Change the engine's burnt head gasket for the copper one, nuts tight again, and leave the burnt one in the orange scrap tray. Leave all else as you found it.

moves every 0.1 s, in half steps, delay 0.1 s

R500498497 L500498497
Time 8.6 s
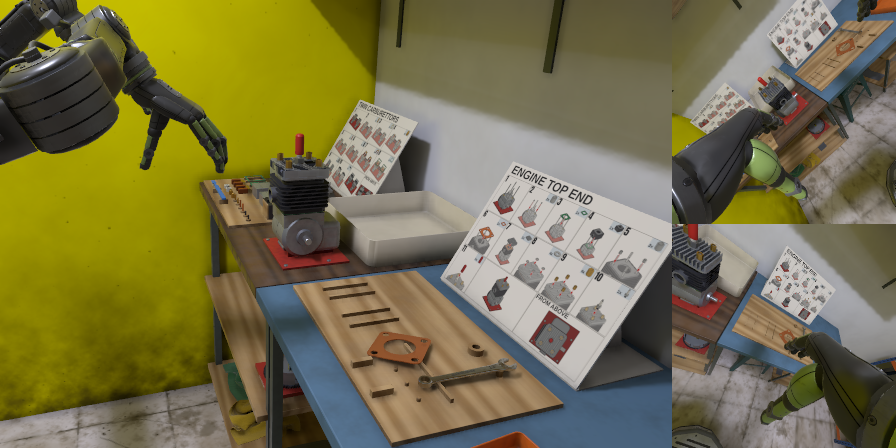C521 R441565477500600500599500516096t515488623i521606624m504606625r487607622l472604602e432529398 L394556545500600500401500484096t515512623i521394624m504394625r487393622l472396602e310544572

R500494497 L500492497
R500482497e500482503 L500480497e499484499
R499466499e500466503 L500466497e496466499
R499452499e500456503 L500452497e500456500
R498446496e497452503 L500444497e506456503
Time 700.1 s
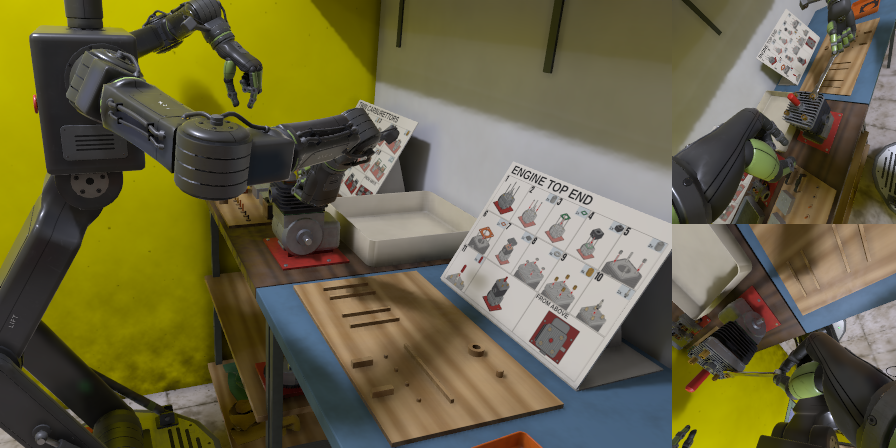C521 R488581521445512583512599494000t517540624i517549624m506546562r489543555l478542551e461547422 L451558591500600500404500529010t515471624i515435626m506456574r490460566l478461560e385525661

R474496500503536499500
R473496502503536499500
R471498501501534498500
R468496504501530498500
R464496504500526500500
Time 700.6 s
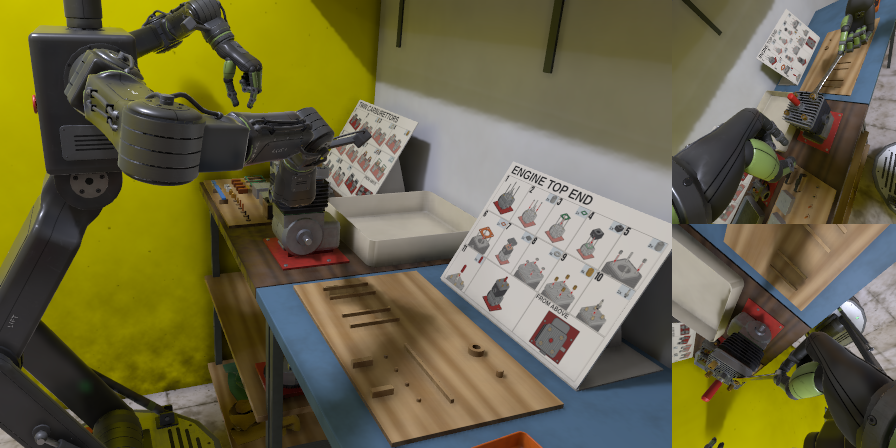C521 R482581520474512596510599491000t516540624i517549624m506546562r489543555l478542551e449540413 L451558591500600500404500529010t515471624i515435626m506456574r490460566l478461560e385525661

R465496505500520500500
R472498506501516498500
R482498506
R491498505502504501500
hold
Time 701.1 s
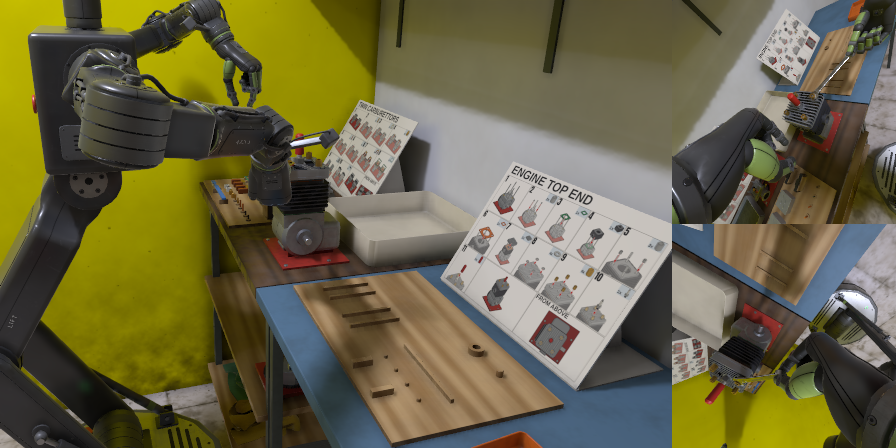C521 R476581520487511599509599490000t516540624i517549624m506546562r489543555l478542551e443536410 L450558591500600500404500529010t515471624i515435626m506456574r490460566l478461560e385525661

hold
R484496506500506500500
R473496508500510500500
R477496508
hold
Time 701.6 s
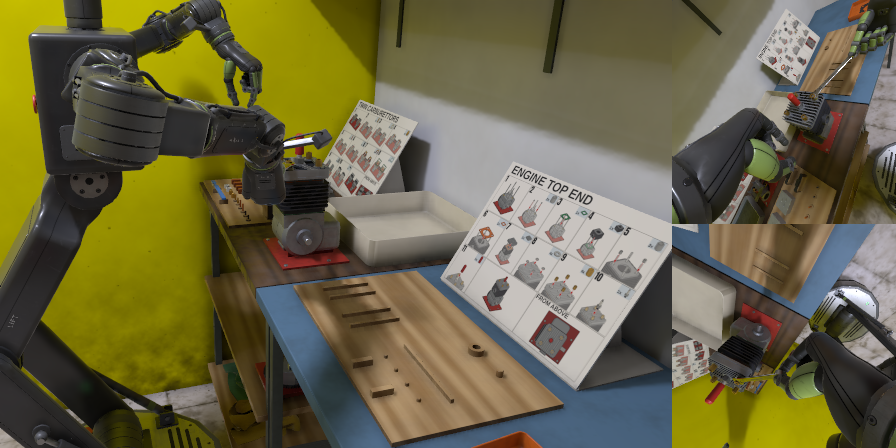C521 R473581521492511599508599489000t516540624i517549624m506546562r489543555l478542551e442535410 L451558591500600500404500529010t515471624i515435626m506456574r490460566l478461560e385525661

hold
hold
R486498507500504500500
R475498509
R479498509
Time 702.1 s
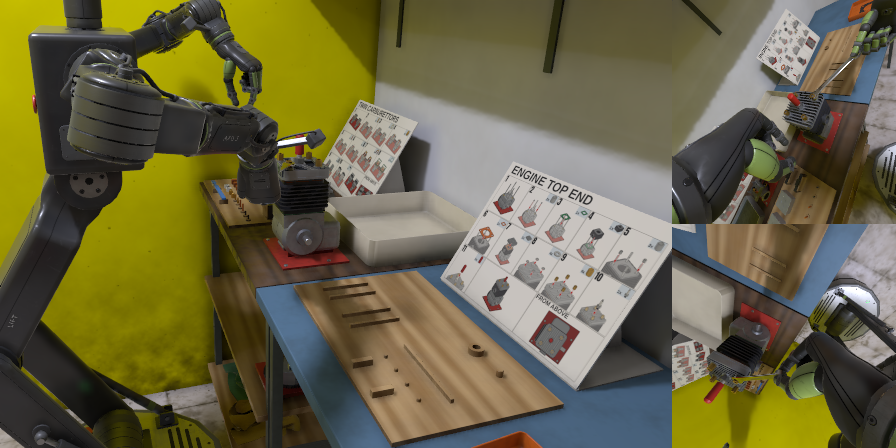C521 R471581521494511599507599489000t516540624i517549624m506546562r489543555l478542551e441534409 L451558591500600500404500529010t515471624i515435626m506456574r490460566l478461560e385525661

hold
hold
hold
R500496504500498500500
R505496504501494498500
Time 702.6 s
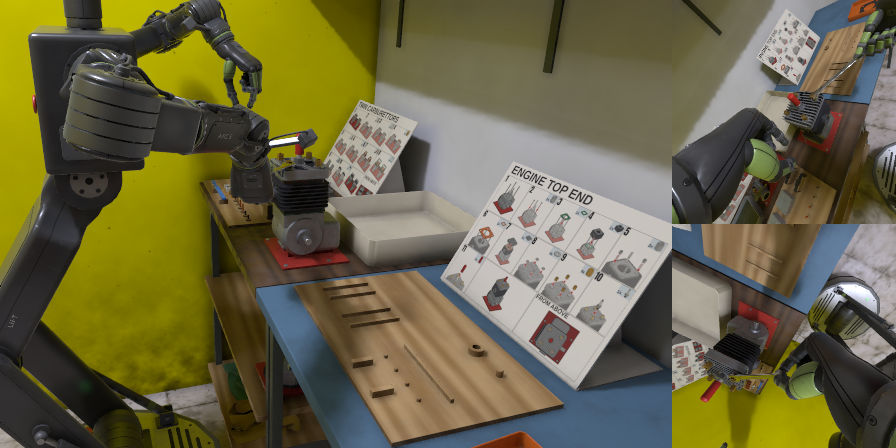C521 R470581521494512599507599489000t516540624i517549624m506546562r489543555l478542551e441534409 L451558591500600500404500529010t515471624i515435626m506456574r490460566l478461560e386525661

R506496502503494499500
R504498500503494499500
R503498493
R503496482500498500500
R510494476500494500500
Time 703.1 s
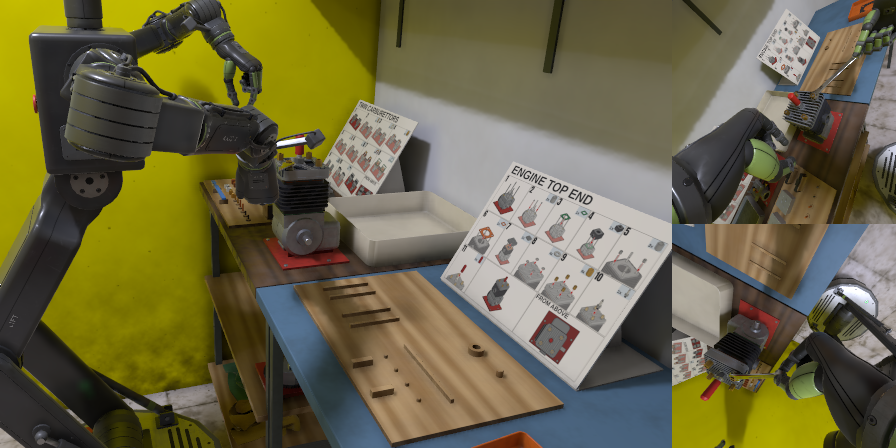C521 R472581520490511599507599490000t516540624i517549624m506546562r489543555l478542551e440533409 L451558592500600500404500529010t515471624i515435626m506456574r490460566l478461560e385525661

R521492476500486500500t506542473
R537492483501476498500
R552494494501468498500
R561494504500464500500
R565494510500462500500
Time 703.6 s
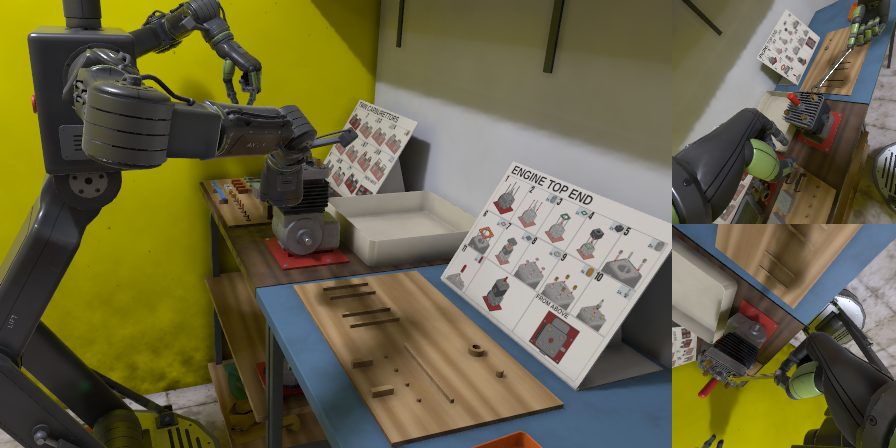C521 R483579516467511594510599492000t516540623i517549624m506546562r489543555l478542551e449539413 L450558591500600500404500529010t515471624i515435626m506456574r490460566l478461560e385525661

R564496512501460498500e583540556
R562496513501460498500
R558496517501462498500
R551500523500462500500
R547502528500464500500t507542473i507466478
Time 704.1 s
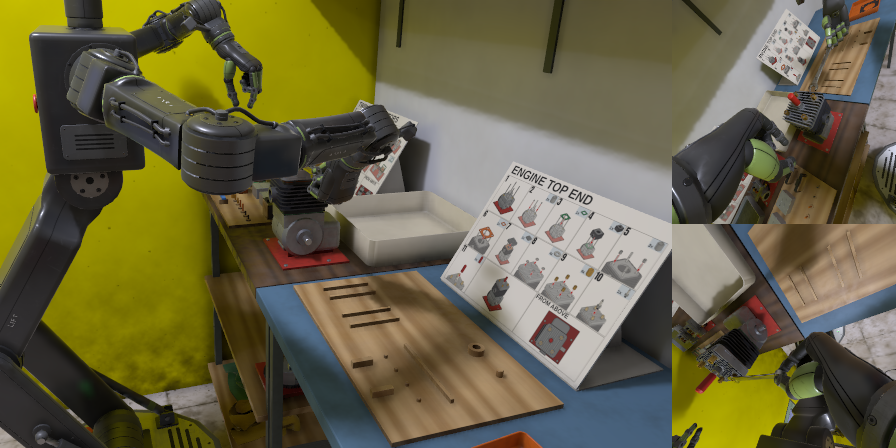C521 R499579519434511574513599497000t516540623i517549624m506546562r489543555l478542551e470549431 L451558591500600500404500529010t515471624i515435626m506456574r490460566l478461560e385525661

R543502531500466500500
R539502531500468500500
R533500529499472497500
R518500518501484498500
R504498506500496500500
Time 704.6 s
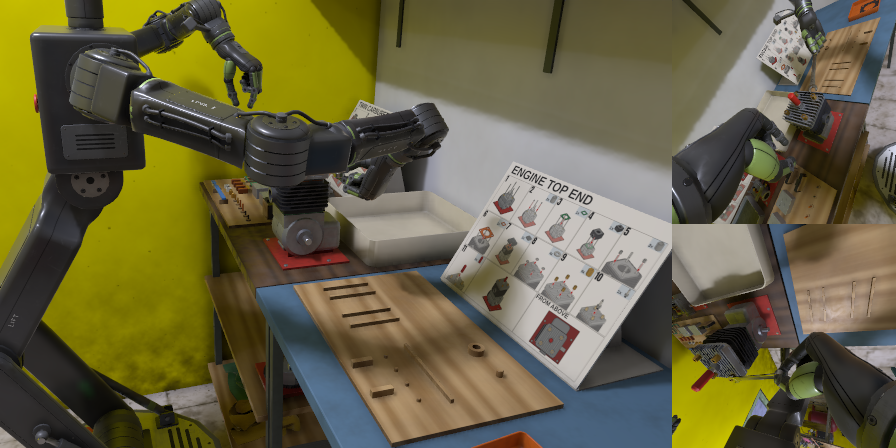C521 R508580526417512554514599501000t516540623i517549624m506546562r489543555l478542551e483552453 L451558592500600500404500529010t515471624i515435626m506456574r490460566l478461560e385525661

hold
hold
hold
Rt508542473
hold
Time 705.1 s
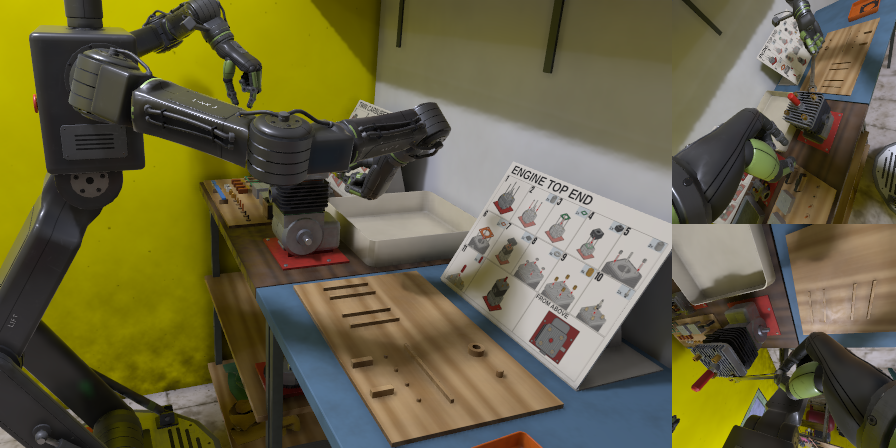C521 R508580526417512554514599500000t516540623i517549624m506546562r489543555l478542551e483552453 L451558591500600500404500529010t515471624i515435626m506456574r490460566l478461560e385525661

hold
R496498498
hold
hold
hold
R497498501497500503500
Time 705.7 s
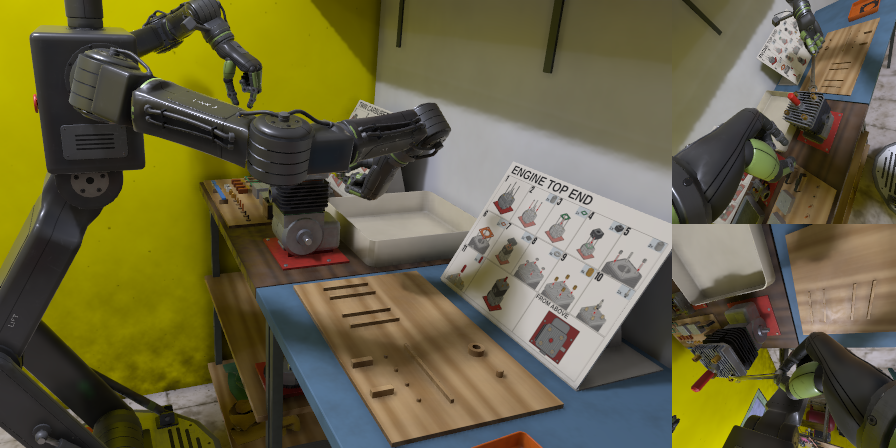C521 R508580526417512554514599500000t516540624i517549624m506546562r489543555l478542551e483552453 L450558591500600500404500529010t515471624i515435626m506456574r490460566l478461560e385525661

R497500503494500504500
R494502504497500503500
R493502506
R493502506
R494500504
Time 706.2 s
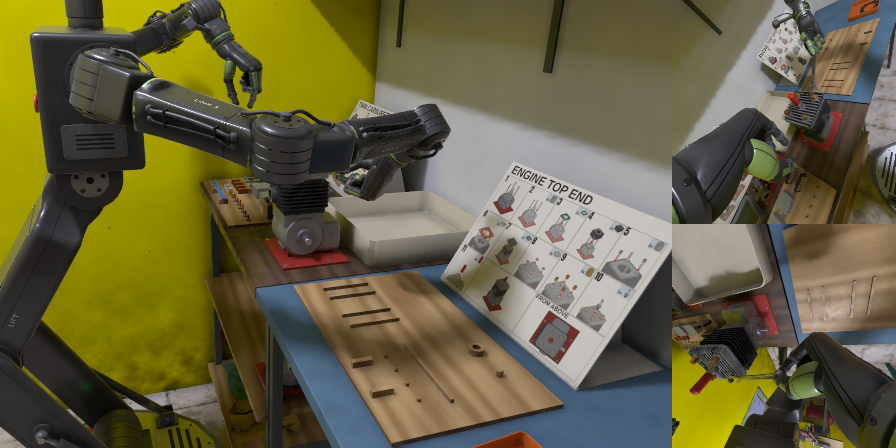C521 R508581527417512554512599497000t516540624i517549624m506546562r489543555l478542551e484552454 L451558591500600500404500529010t515471624i515435626m506456574r490460566l478461560e385525661

R495498502
R495498502
hold
R496496500
hold
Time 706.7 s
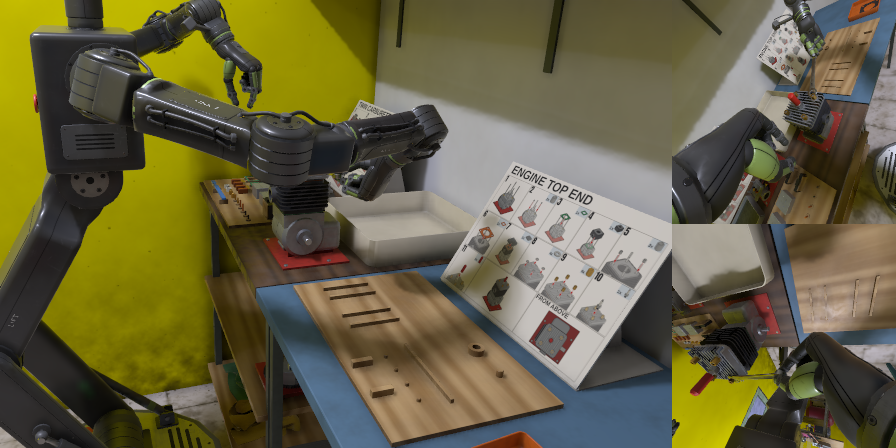C521 R507581527417512554512599497000t516540624i517549624m506546562r489543555l478542551e483552454 L451558591500600500404500529010t515471624i515435626m506456574r490460566l478461560e385525661

hold
R498498499500500500500t509542473
hold
R497498501
R500498504500498500500
R505498509500496500500
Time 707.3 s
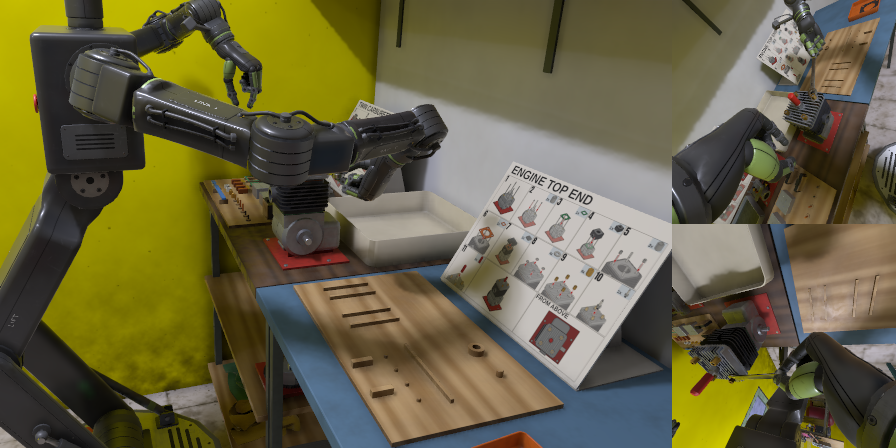C521 R507581528417512554512599497000t517540624i517549624m506546562r489543555l478542551e484552454 L451558591500600500404500529010t515471624i515435626m506456574r490460566l478461560e385525661

R509498515500492500500
R514498519500488500500
R514498519500486500500
R510498517500486500500
R505496515500488500500
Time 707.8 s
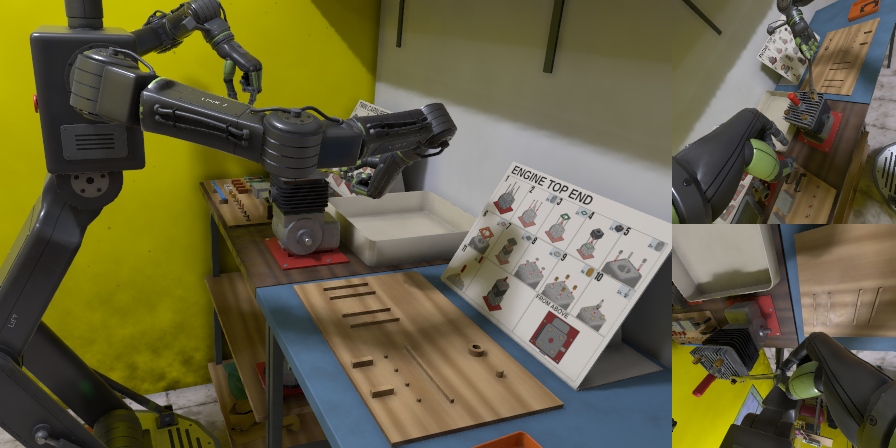C521 R511581532412512546512599498000t517540624i517549624m506546562r489543555l478542551e488551466 L451558591500600500404500529010t515471624i515435626m506456574r490460566l478461560e385525661

R498496510500492500500
hold
R496498500
R496498500
R496498500
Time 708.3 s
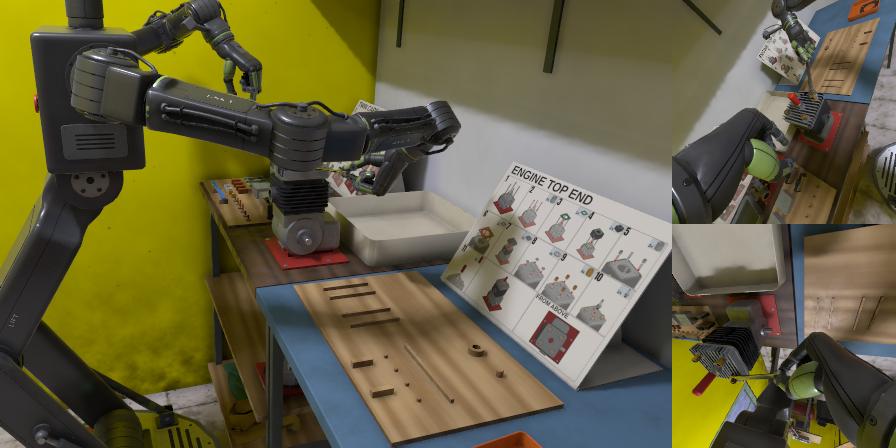C521 R511581533410512541512599499000t517540624i517549624m506546562r489543555l478542551e488551469 L450558591500600500404500529010t515471624i515435626m506456574r490460566l478461560e385525661

hold
hold
R493498501500498500500
R490498502
R488498502
R488496502
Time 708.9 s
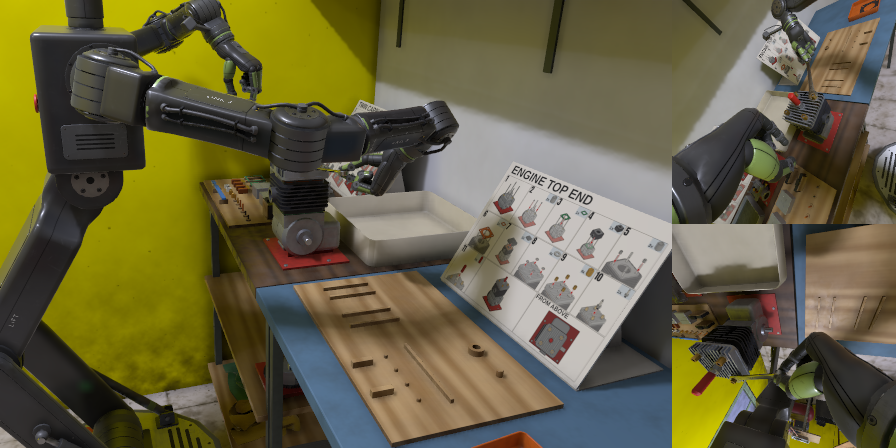C521 R510581534409512541513599498000t517540624i517549624m506546562r489543555l478542551e488551469 L451558591500600500404500529010t515471624i515435626m506456574r490460566l478461560e385525661

R491496501
hold
hold
R493496497502502501500
R486494492502506501500
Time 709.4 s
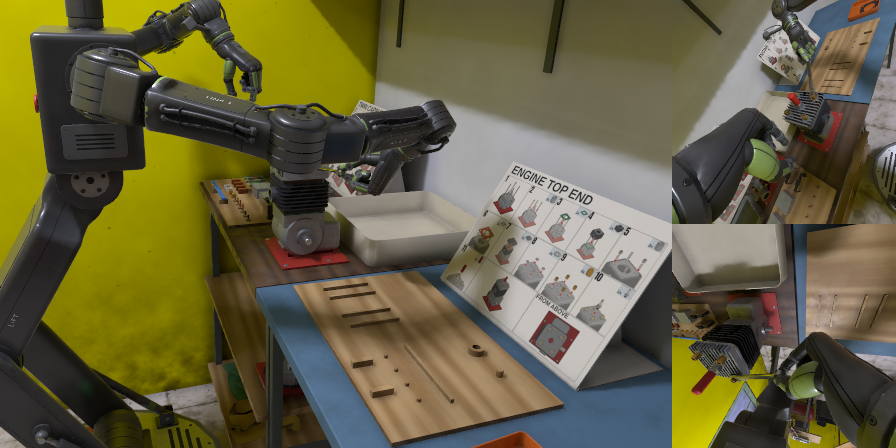C521 R509581534410512541513599499000t517540624i517549624m506546562r489543555l478542551e488551467 L451558591500600500404500529010t515471624i515435626m506456574r490460566l478461560e385525661

R478496485500514500500e489498452
R473498480500518500500
R479496487500514500500i507467479
R489496495
hold
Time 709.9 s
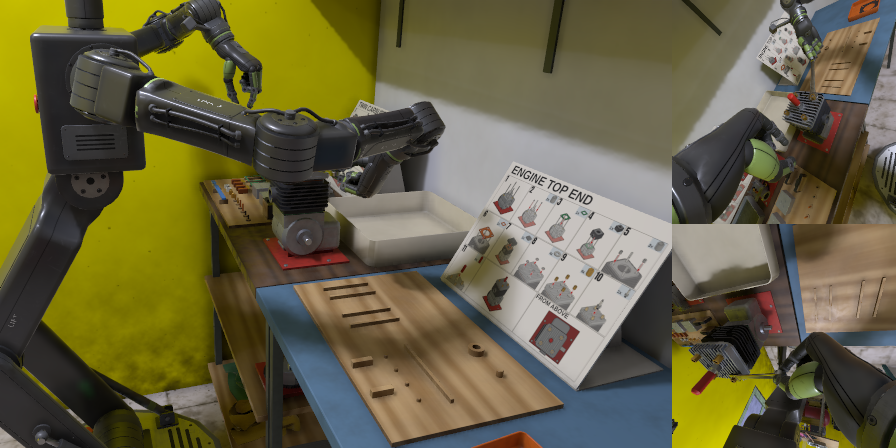C521 R506581530415512551513599497000t518540624i517549624m506546562r489543555l478542551e485551456 L450558591500600500404500529010t515471624i515435626m506456574r490460566l478461560e385525661

hold
R480498490501512503500
R466496477502524501500
R470496483500518500500
hold
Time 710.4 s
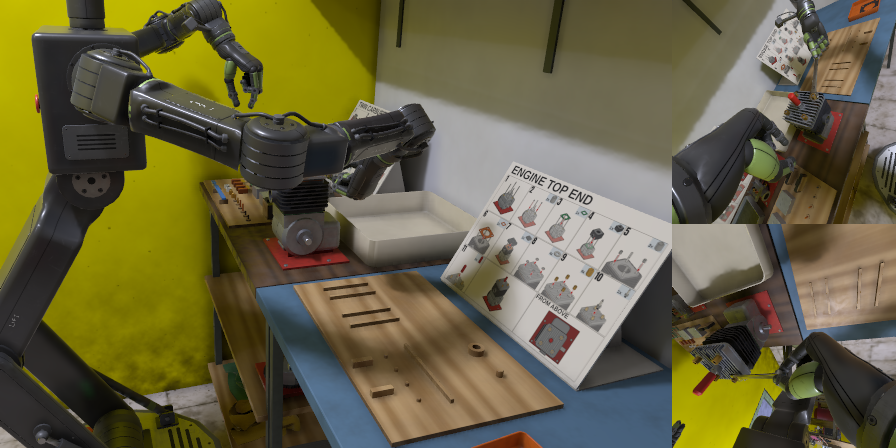C521 R502581527422512561512599496000t518540624i517549624m506546562r489543555l478542551e480552446 L451558591500600500404500529010t515471624i515435626m506456574r490460566l478461560e385525661

R495496502
hold
R493498501500500500500
R478498491502512501500
R464496483502522501500
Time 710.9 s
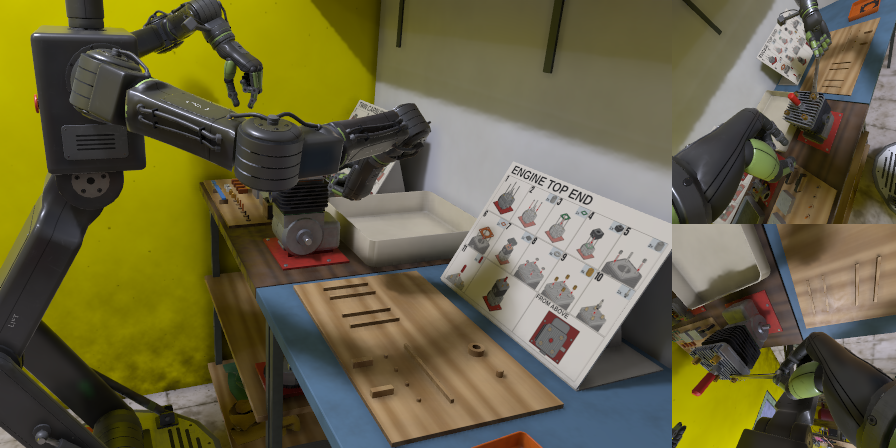C521 R501581527425512565512599495000t518540624i517549624m506546562r489543555l478542551e478552442 L451558591500600500404500529010t515471624i515435626m506456574r490460566l478461560e385525661

R470496488499516502500
R486496496499506502500
hold
hold
R479498493500512500500
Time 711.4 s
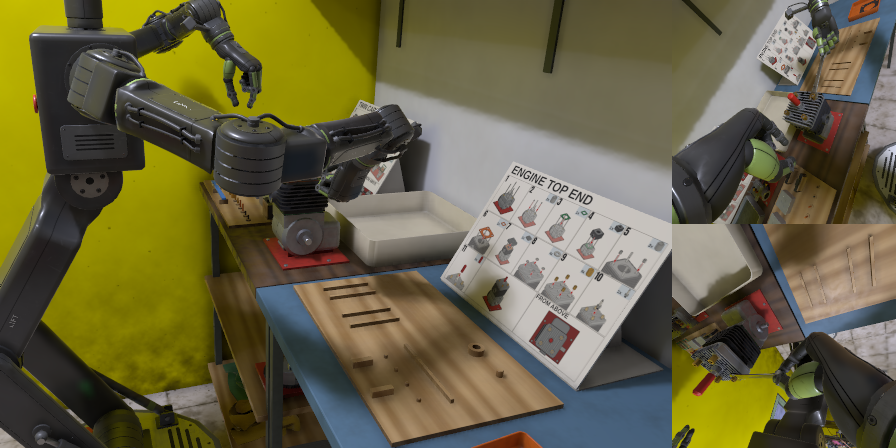C521 R498581525430512570511599494000t518540624i517549624m506546562r489543555l478542551e474551437 L451558591500600500404500529010t515471624i515435626m506456574r490460566l478461560e385525661

R462498487500524500500
R466496488502518501500
hold
hold
hold
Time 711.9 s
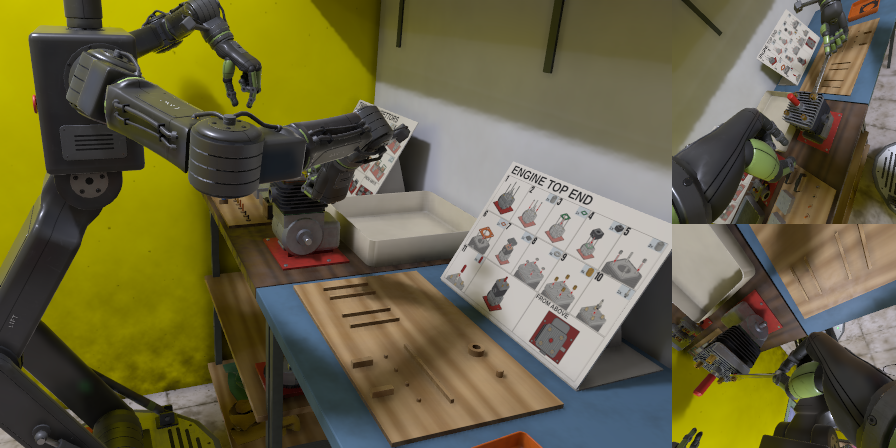C521 R493580523439512578510599493000t518540624i517549624m506546562r489543555l478542551e468549429 L450558591500600500404500529010t515471624i515435626m506456574r490460566l478461560e385525661

R479498498499512502500
R461496490500524500500
R466496493502518501500
R483496499
hold
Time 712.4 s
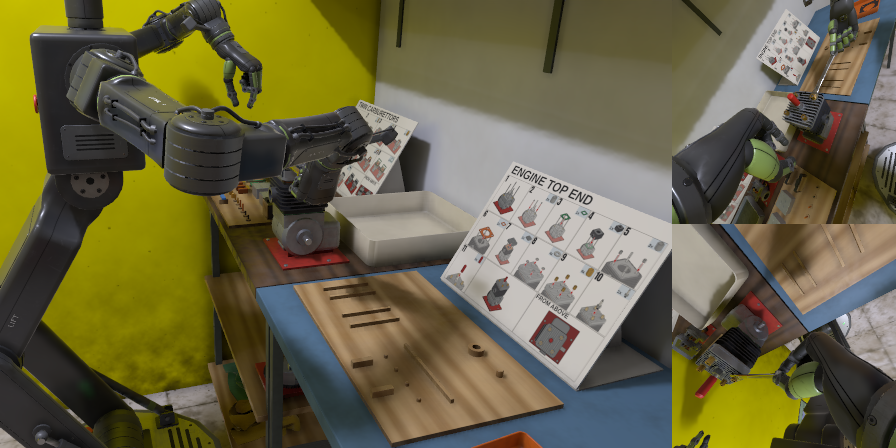C521 R489580521449511585509599492000t518540624i517549624m506546562r489543555l478542551e462547423 L450558591500600500404500529010t515471624i515435626m506456574r490460566l478461560e385525661

hold
R477498499500512500500
R459498494500524500500
R465496496500518500500
hold
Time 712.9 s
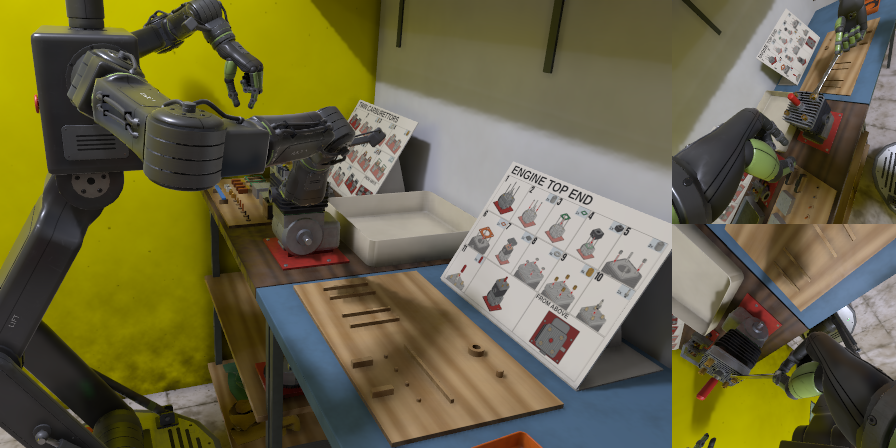C521 R485580521460512591508599491000t518540624i517549624m506546562r489543555l478542551e456544417 L451558591500600500404500529010t515471624i515435626m506456574r490460566l478461560e385525661

hold
R497500503501498503500
hold
hold
R478496502500510500500t506542473
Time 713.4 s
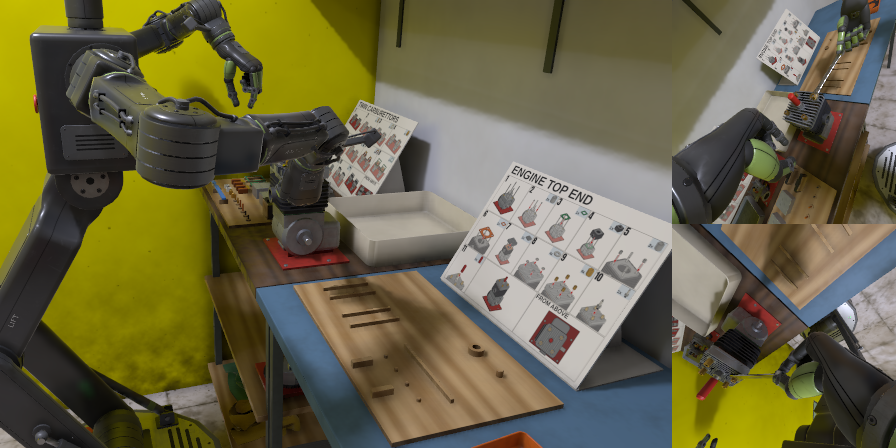C521 R484581521460511591508599491000t518540624i517549624m506546562r489543555l478542551e456544417 L451558591500600500404500529010t515471624i515435626m506456574r490460566l478461560e385525661

R463496500500520500500
R470498500502514501500
R484498502502504501500
hold
hold
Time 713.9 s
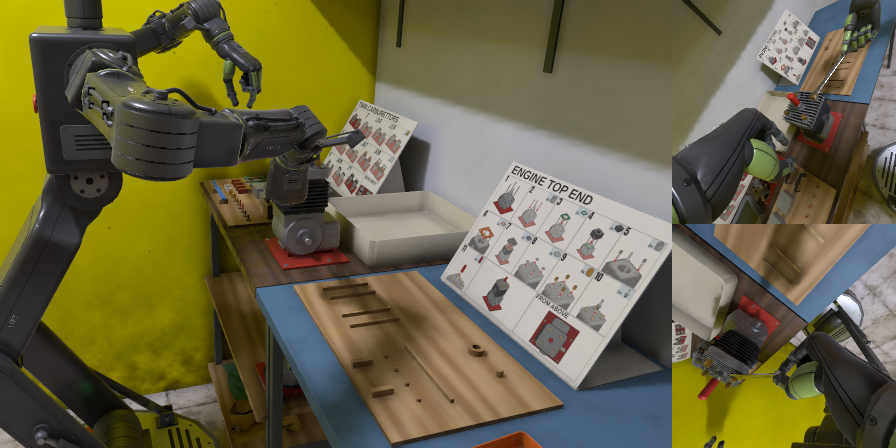C521 R480580520469511595507599490000t518540624i517549624m506546562r489543555l478542551e450541414 L451558591500600500404500529010t515471624i515435626m506456574r490460566l478461560e385525661

R480498502500510500500
R464498503500520500500
R468498504502516501500
hold
R492498503
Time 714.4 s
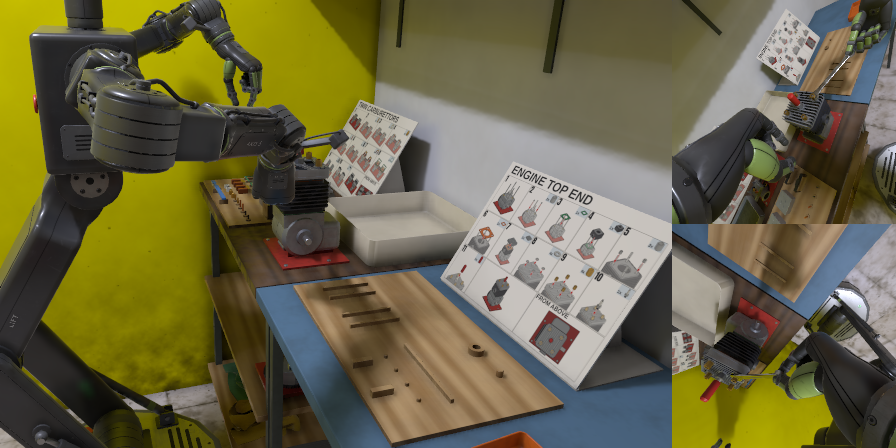C521 R476581520480511597506599490000t518540624i517549624m506546562r489543555l478542551e446538411 L450558591500600500404500529010t515471624i515435626m506456574r490460566l478461560e385525661

hold
R492498503
R481498505500508500500
R469498507500516500500
R474496506502512501500
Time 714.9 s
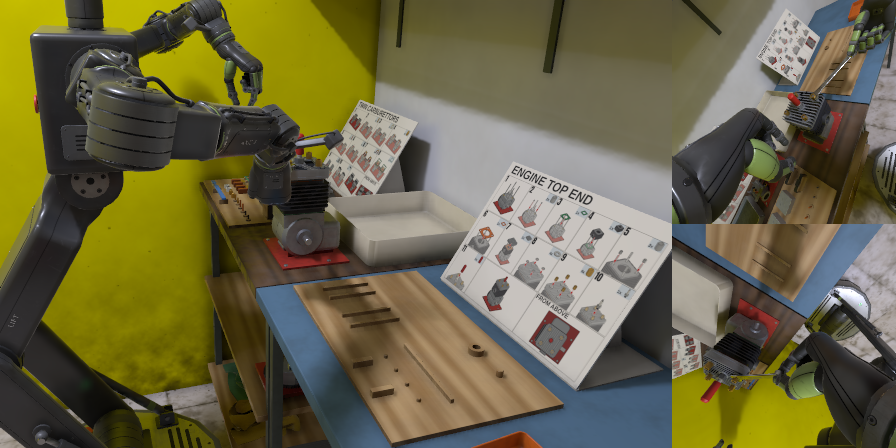C521 R474581521486512598505599489000t518540624i517549624m506546562r489543555l478542551e443536410 L451558591500600500404500529010t515471624i515435626m506456574r490460566l478461560e385525661

R485498505
hold
hold
R485498505500506500500
R474498506500512500500
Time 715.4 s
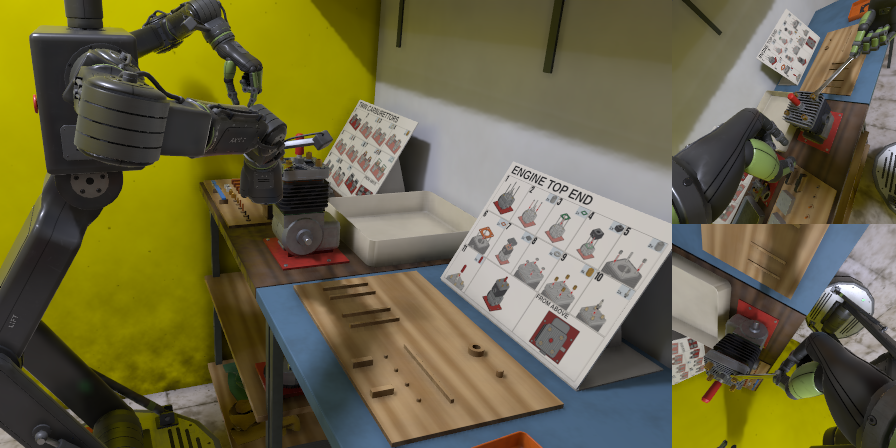C521 R473581521491511599504599489000t518540624i517549624m506546562r489543555l478542551e442535410 L451558591500600500404500529010t515471624i515435626m506456574r490460566l478461560e385525661

R475498507500508500500
hold
R492498503502500501500
hold
hold
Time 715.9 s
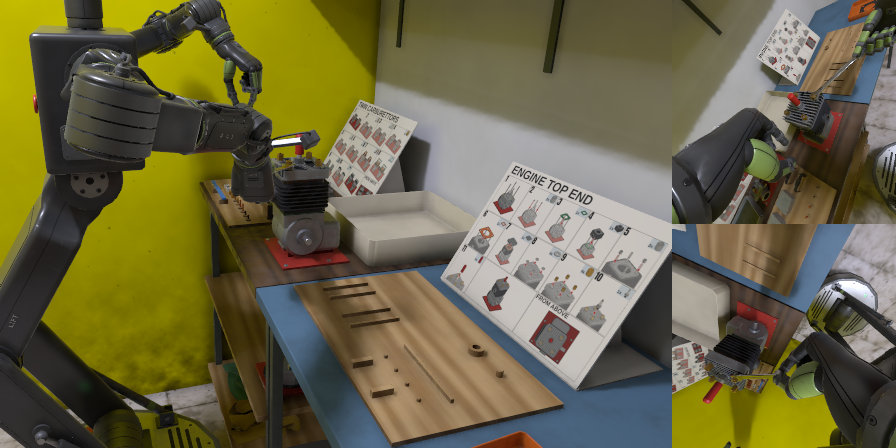C521 R471581521495511599503599489000t518540624i517549624m506546562r489543555l478542551e440534409 L451558591500600500404500529010t515471624i515435626m506456574r490460566l478461560e385525661

R499498502500494500500
R504498500500490500500
R506498500500490500500
R508500497503492499500
R506498490503496499500
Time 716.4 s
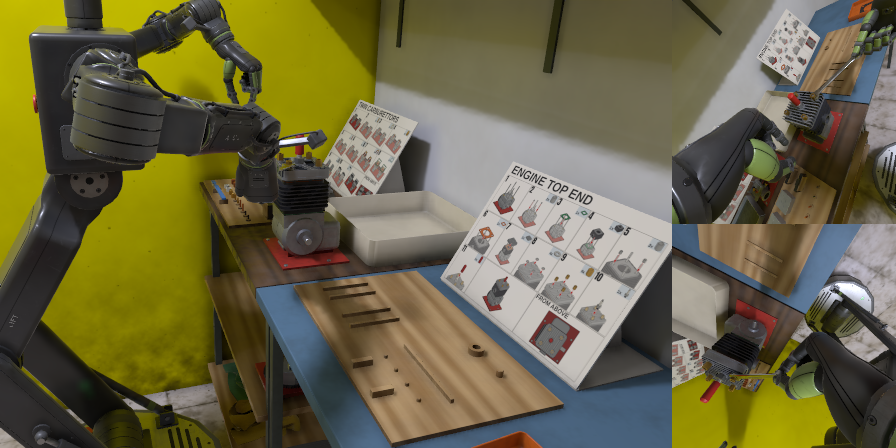C521 R472581521489511599504599489000t518540624i517549624m506546562r489543555l478542551e442535410 L451558591500600500404500529010t515471624i515435626m506456574r490460566l478461560e385525661

R505498478500498500500
R511496472500494500500
R522492472500486500500
R541490480500478500500
R552490494501470498500
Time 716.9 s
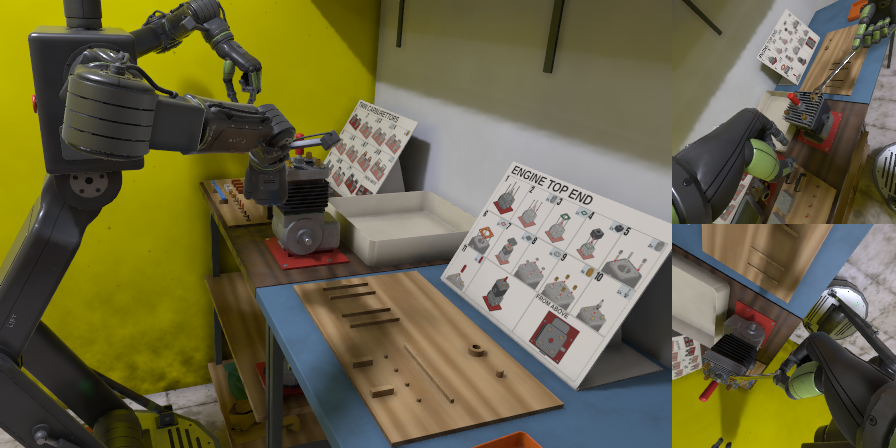C521 R477579515479511597505599489000t518540624i517549624m506546562r489543555l478542551e442535410 L450558591500600500404500529010t515471624i515435626m506456574r490460566l478461560e385525661

R563492504501464498500
R566496512500460500500
R567496515500458500500e589544563
R565496516500458500500e584534569
R559496520500462500500
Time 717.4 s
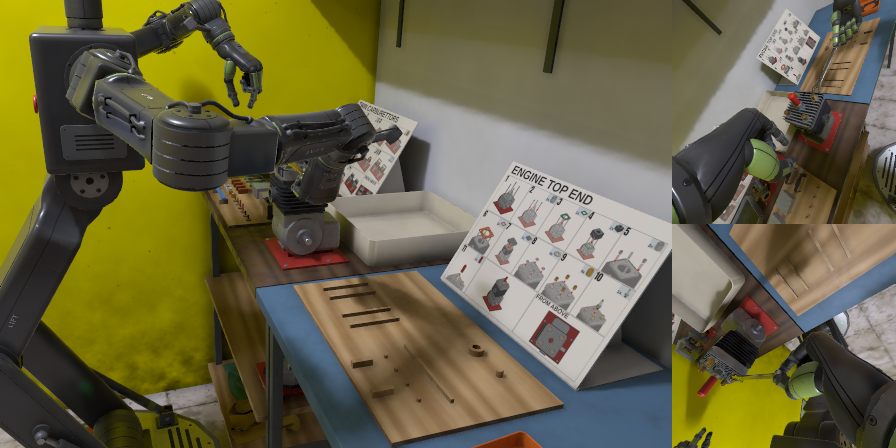C521 R494578517444511582509599492000t518540624i517549624m506546562r489543555l478542551e464547424 L451558591500600500404500529010t515471624i515435626m506456574r490460566l478461560e386525661

R552498526501464498500
R546502530501464498500
R542502535500466500500
R539502536500468500500
R535504532500470500500
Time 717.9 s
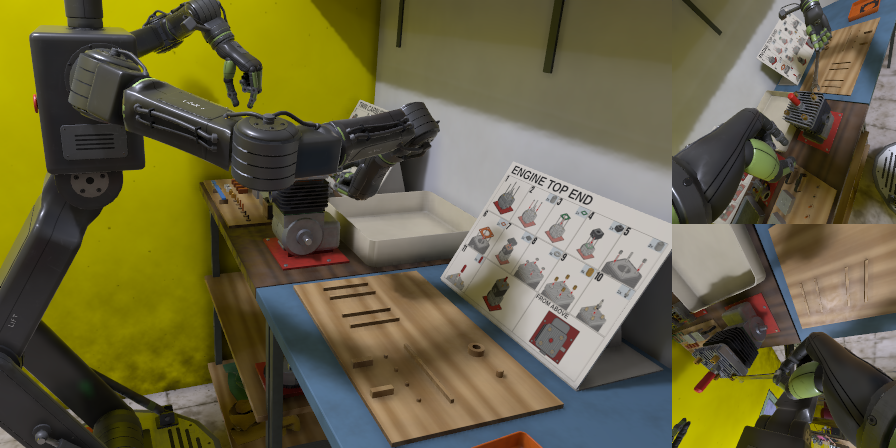C521 R507579525420511559511599497000t518540624i517549624m506546562r489543555l478542551e482551449 L451558591500600500404500529010t515471624i515435626m506456574r490460566l478461560e385525661

R518502518500482500500
hold
Rt505542473
hold
hold
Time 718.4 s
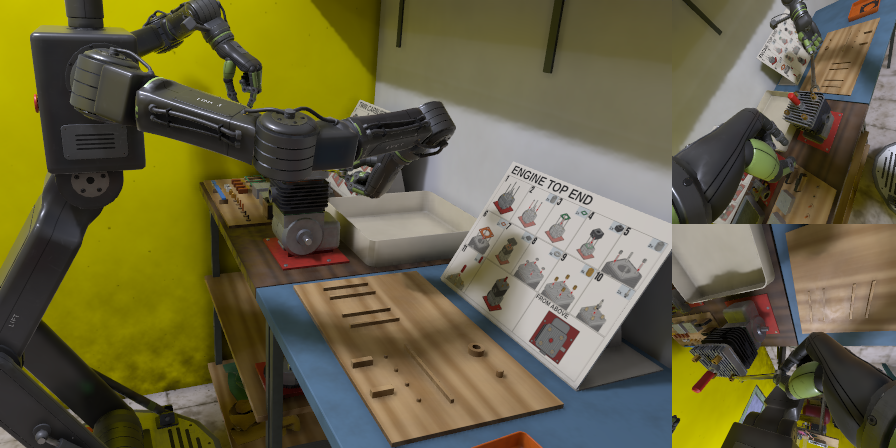C521 R509579527415511552512599498000t517540624i517549624m506546562r489543555l478542551e485551456 L450558591500600500404500529010t515471624i515435626m506456574r490460566l478461560e385525661

hold
hold
hold
hold
hold
R497498501503502497500
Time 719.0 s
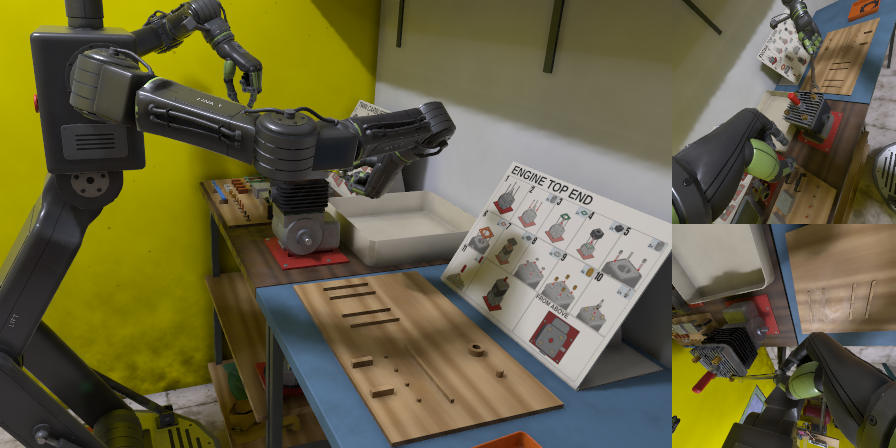C521 R510579527415511552512599497000t517540624i517549624m506546562r489543555l478542551e485551456 L451558591500600500404500529010t515471624i515435626m506456574r490460566l478461560e385525661

R497502503506504496500
R495502502505506498500
R494500500503506499500
R494498500
R493498501500502500500
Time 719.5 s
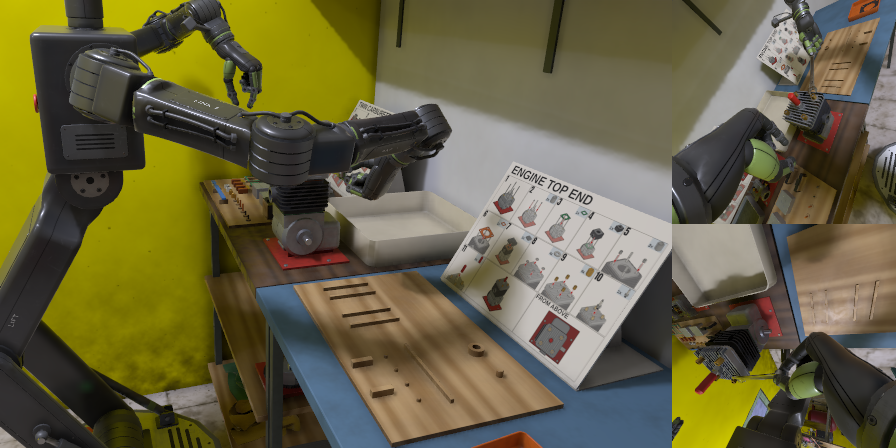C521 R509580527418511556514599500000t517540624i517549624m506546562r489543555l478542551e483552453 L451558591500600500404500529010t515471624i515435626m506456574r490460566l478461560e385525661

R494498504
R494498504
hold
R493498501
hold
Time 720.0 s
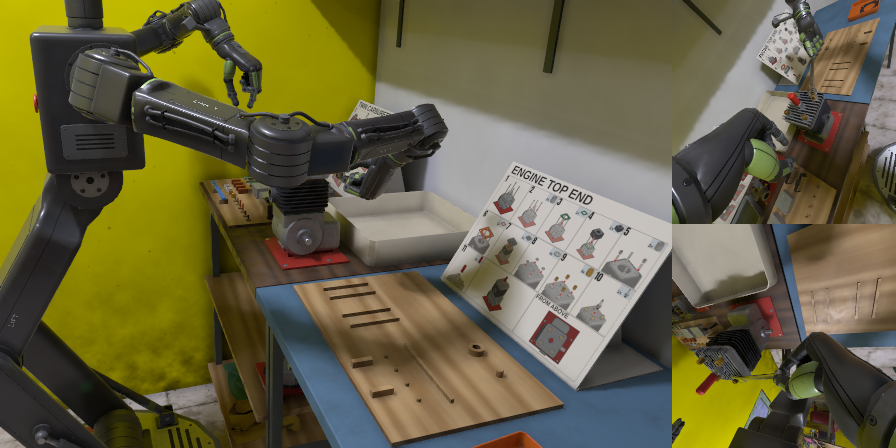C521 R508580528418512556514599500000t517540624i517549624m506546562r489543555l478542551e483552453 L451558591500600500404500529010t515471624i515435626m506456574r490460566l478461560e385525661

hold
hold
R502496505
R506496511500496500500
R511498515500492500500
R512498518502488501500
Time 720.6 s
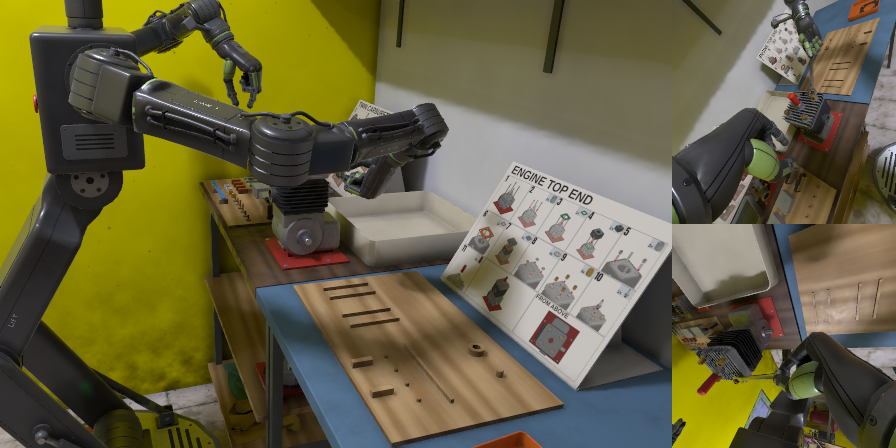C521 R509580530417512555514599500000t517540624i517549624m506546562r489543555l478542551e485552457 L451558591500600500404500529010t515471624i515435626m506456574r490460566l478461560e385525661

R511498520502486501500
R511498520500486500500
R505496515500488500500
R501496509500492500500
R496498505
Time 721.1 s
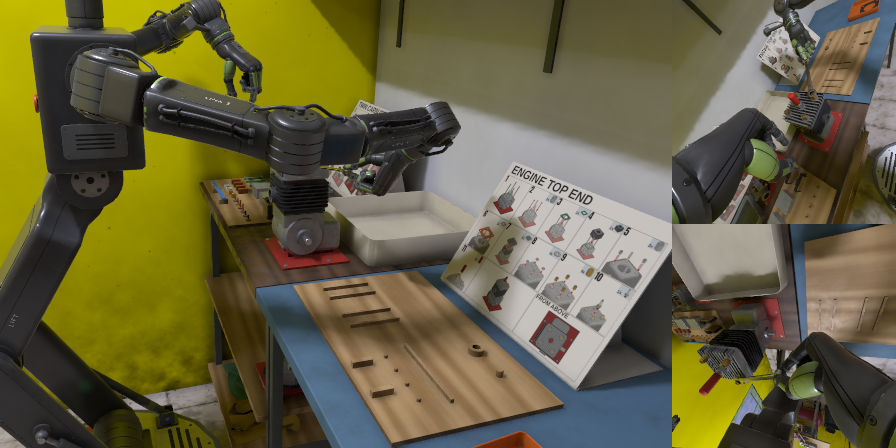C521 R512580534411511544513599502000t517540624i517549624m506546562r489543555l478542551e488551468 L451558591500600500404500529010t515471624i515435626m506456574r490460566l478461560e385525661

R493498501
hold
hold
hold
R495496502500498500500
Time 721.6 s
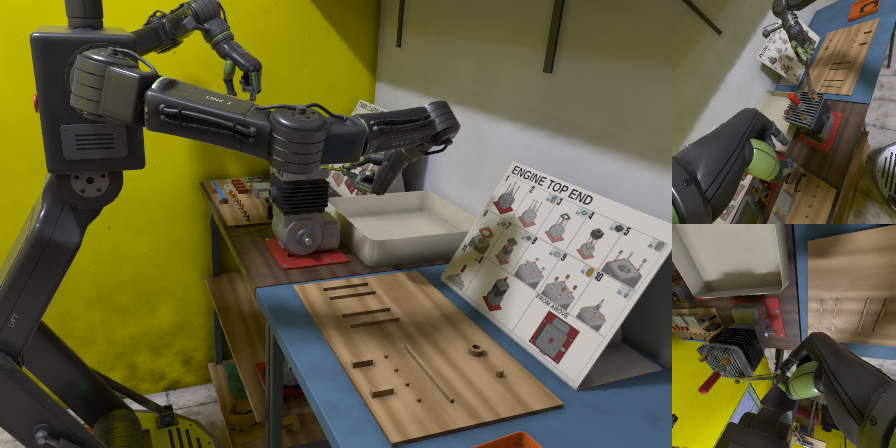C521 R512580534411511544513599502000t517540624i517549624m506546562r489543555l478542551e488551468 L450558591500600500404500529010t515471624i515435626m506456574r490460566l478461560e385525661

R490496502
R488496502
R489498500
R491498501
R493498501
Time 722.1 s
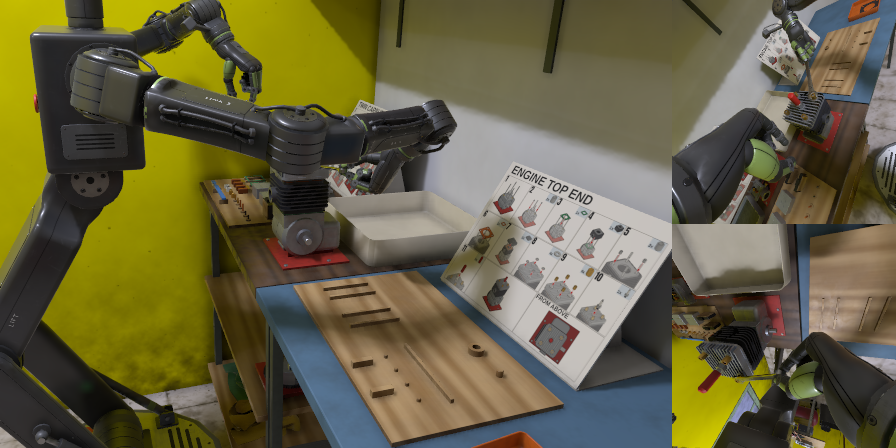C521 R510580535410511543513599502000t517540624i517549624m506546562r489543555l478542551e488551467 L451558591500600500404500529010t515471624i515435626m506456574r490460566l478461560e385525661

hold
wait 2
R494500500
R492502499501502498500
R487500495501506498500
R480498485500514500500
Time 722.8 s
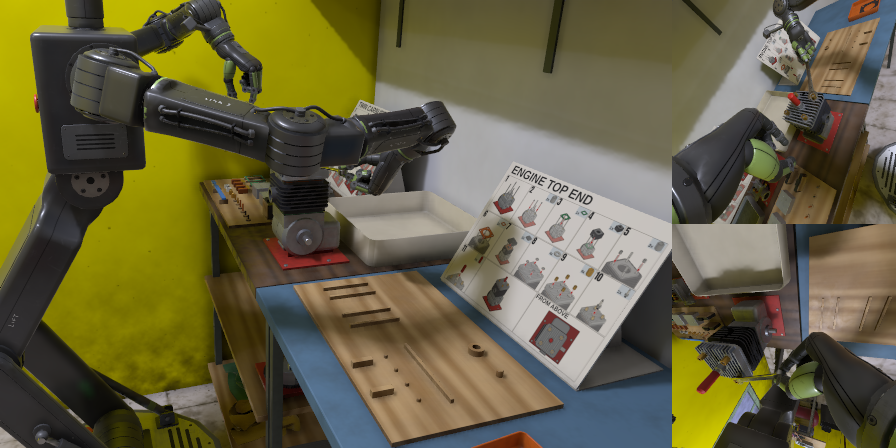C521 R510581534411512544514599502000t517540624i517549624m506546562r489543555l478542551e487552464 L451558591500600500404500529010t515471624i515435626m506456574r490460566l478461560e385525661

R473496480500520500500e482502439
R478498485500514500500e486496455
Re495502487
hold
hold
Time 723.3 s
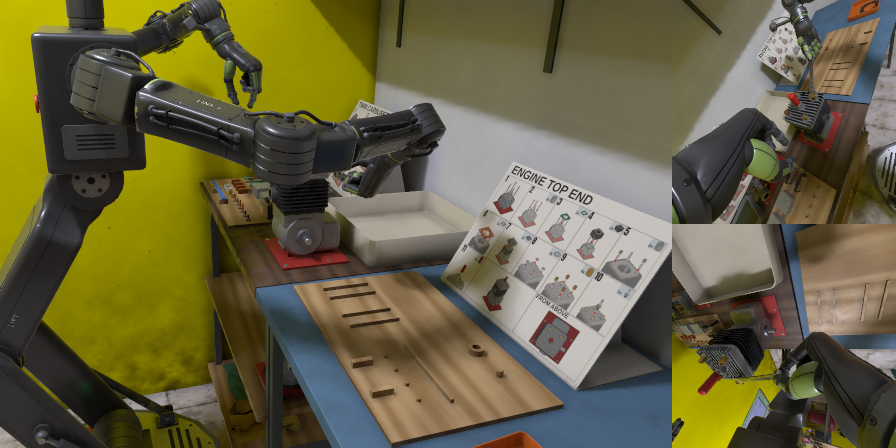C521 R507581532417512554514599501000t517540624i517549624m506546562r489543555l478542551e484552455 L451558591500600500404500529010t515471624i515435626m506456574r490460566l478461560e385525661

R478498486500512500500
R463498474500524500500
R467498480500516500500
R482496492
R489498500500500500500
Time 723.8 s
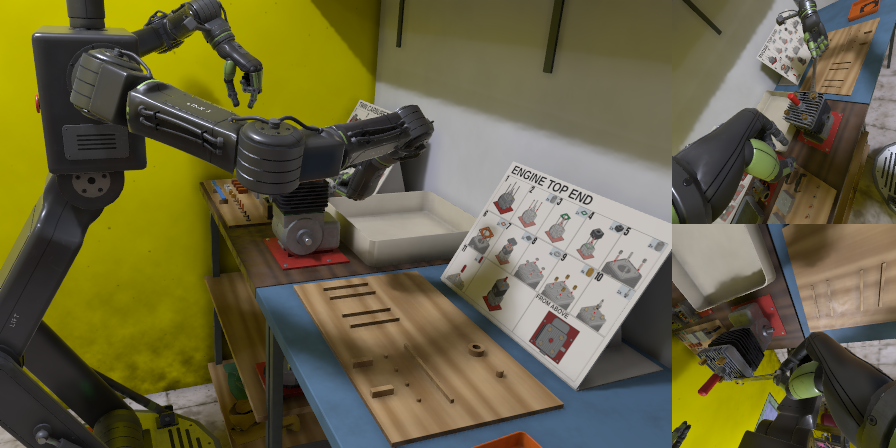C521 R503580528423511563514599499000t517540624i517549624m506546562r489543555l478542551e479553445 L450558591500600500404500529010t515471624i515435626m506456574r490460566l478461560e385525661

hold
R491498501
R488498497500500500500
R474498489500512500500
R463498480500522500500
